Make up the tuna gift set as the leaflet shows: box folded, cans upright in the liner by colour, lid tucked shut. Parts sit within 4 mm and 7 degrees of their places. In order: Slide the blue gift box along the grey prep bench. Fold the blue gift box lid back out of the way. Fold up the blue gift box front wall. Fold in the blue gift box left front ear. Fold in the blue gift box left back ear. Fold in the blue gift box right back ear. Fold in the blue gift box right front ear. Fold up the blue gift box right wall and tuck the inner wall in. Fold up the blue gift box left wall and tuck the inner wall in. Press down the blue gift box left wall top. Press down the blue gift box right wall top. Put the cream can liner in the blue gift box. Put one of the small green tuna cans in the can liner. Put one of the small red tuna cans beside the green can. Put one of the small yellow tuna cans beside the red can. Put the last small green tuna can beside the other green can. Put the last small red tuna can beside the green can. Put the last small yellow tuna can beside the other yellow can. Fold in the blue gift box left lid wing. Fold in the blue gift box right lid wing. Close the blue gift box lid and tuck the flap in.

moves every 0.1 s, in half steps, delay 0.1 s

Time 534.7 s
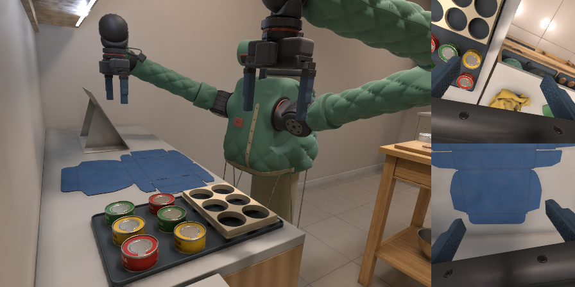C514 R420524465500600500566500425110e390485587 L527516373500600500566500425110e647488407

R501498504 L501496504
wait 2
Re498502488 Le488492495
L499498503
Re498498488 Le490488495
Re496498489 Le492488494
Re496494489 Le492484494
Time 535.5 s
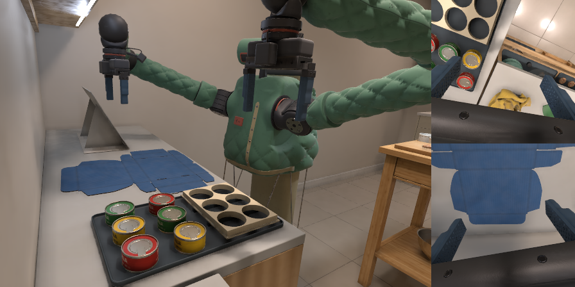C514 R420523465500600500566500425110e389484587 L527516373500600500566500425110e647486407

Re496496489 Le492486494
Re496494489 Le492484494
R499500503e496492489 L501498504e494480494
Re494490487 Le494478494
Re494490487 Le493478492
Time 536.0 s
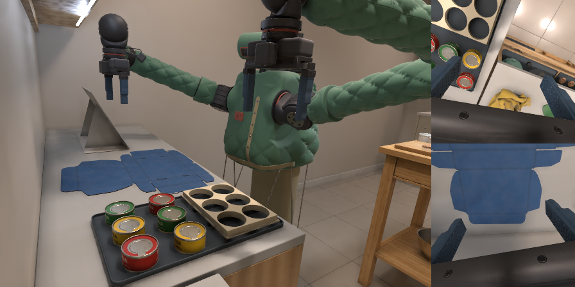C514 R420524465500600500566500425110e388480587 L527516373500600500566500425110e648482406

R501498504e494488489 Le491476492
Re494486489 Le491474492
Re494486487 Le491472492
Re496484487 Le491470492
Re496484487 Le491470492
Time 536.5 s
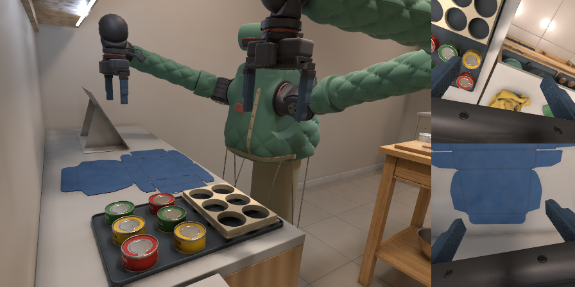C514 R420524465500600500566500425110e386475588 L527516373500600500566500425110e649476405

Re496484487 Le491470492
Re496484487 Le491468492
Re496486487 Le491468492
Re496486487 Le489468493
Re496486487 Le489470493
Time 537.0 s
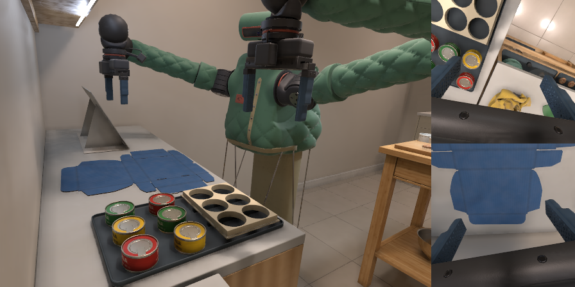C514 R420524465500600501566500425110e385469587 L527516373500600500566500425110e650469404

Re496486487 Le489470491
Re496484487 Le489466491
Re496484487 Le489464491
Re498482486 Le487462492
Re498484486 Le487464492
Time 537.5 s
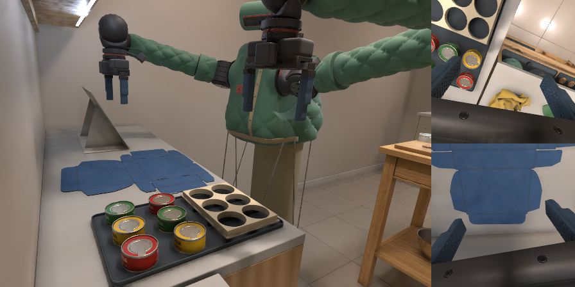C514 R420524465500600501566500425110e384463587 L527516373500600500566500425110e651461404

Re497486484 Le487464492
Re497484484 Le485462492
Re498484486 Le485462492
Re497486484 Le485464492
Re497486484 Le484464490
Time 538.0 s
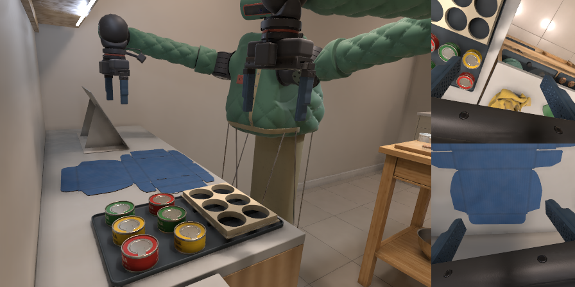C514 R420524466500600501566500425110e383457586 L527516373500600500566500425110e651453403

Re499484484 Le482460491
Re499484484 L501496504e482460491
Re499484484 Le482460491
Re499484484 Le480460492
Re499486484 Le480462490
